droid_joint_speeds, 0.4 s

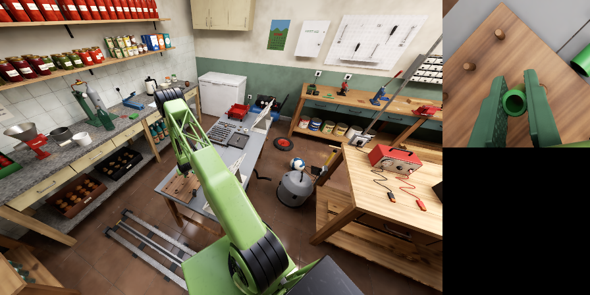R joints -3 66 118 0 -33 0, 838 48 60, 48 3 -87, 6 -100 0, 18. Torso joints 893. Base. Camera 13 154 1041, 65 -36 -67, -49 -87 0

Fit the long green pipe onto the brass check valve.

[0.04, -0.25, 0.10, -0.02, 0.10, 0.00, 1.00, 0.000, 0.000, 0.000, 0.000]
